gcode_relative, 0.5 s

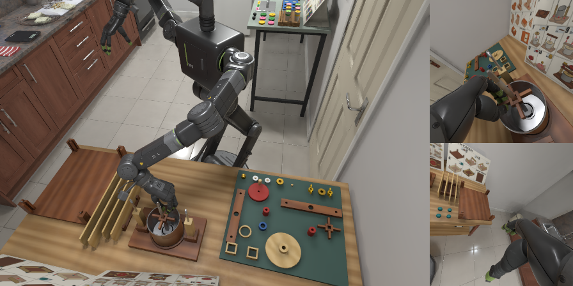R 273 -318 437, 0 0 -100, 100 0 0, 96, tips 15 -12 123, 21 106 124, 4 106 125, -13 107 122, -28 104 102. L 539 361 148, 8 9 -99, 60 -80 -3, 3, tips 16 -37 124, 24 -54 126, 7 -55 125, -10 -43 56, -22 -42 51. Base. Camera 696 861 1042, -42 -52 -74, -74 67 -4

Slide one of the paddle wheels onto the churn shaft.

T1 G91 G1 X0.4 Y0.0 Z-0.1
T2 G91 G1 X-0.2 Y0.0 Z-14.8 A0.0 B0.0 C0.0 S0.0
